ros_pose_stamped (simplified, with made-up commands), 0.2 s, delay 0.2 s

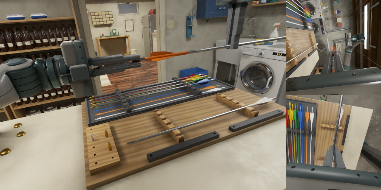R 502 -403 283, 0 -1 -100, -98 22 0, 8. L 573 -79 280, -21 -98 0, 0 0 100, 7. Base. Camera 202 128 373, 78 -47 -42, -54 -84 -7
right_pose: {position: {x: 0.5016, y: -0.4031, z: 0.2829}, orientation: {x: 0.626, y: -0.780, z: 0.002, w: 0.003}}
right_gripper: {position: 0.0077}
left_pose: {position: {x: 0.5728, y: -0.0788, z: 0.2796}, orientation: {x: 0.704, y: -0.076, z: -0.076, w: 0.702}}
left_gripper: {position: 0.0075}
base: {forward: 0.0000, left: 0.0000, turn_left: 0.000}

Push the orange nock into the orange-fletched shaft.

right_pose: {position: {x: 0.5023, y: -0.3988, z: 0.2832}, orientation: {x: 0.627, y: -0.779, z: 0.000, w: 0.000}}
right_gripper: {position: 0.0000}
left_pose: {position: {x: 0.5720, y: -0.0754, z: 0.2798}, orientation: {x: 0.703, y: -0.077, z: -0.078, w: 0.702}}
left_gripper: {position: 0.0005}
base: {forward: 0.0002, left: -0.0001, turn_left: 0.000}
